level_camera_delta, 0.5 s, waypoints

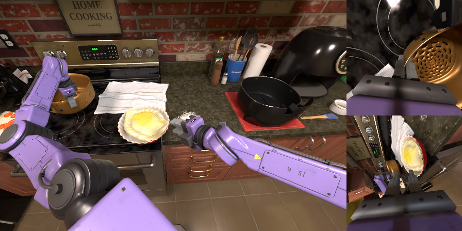R 10 390 322, -59 46 66, 32 89 -32, 26. L -530 493 557, -16 99 0, -72 -11 69, 7. Camera 585, 0 72 69, 100 0 0

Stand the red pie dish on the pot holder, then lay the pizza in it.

R502500499500500500500 L686487560501517502493
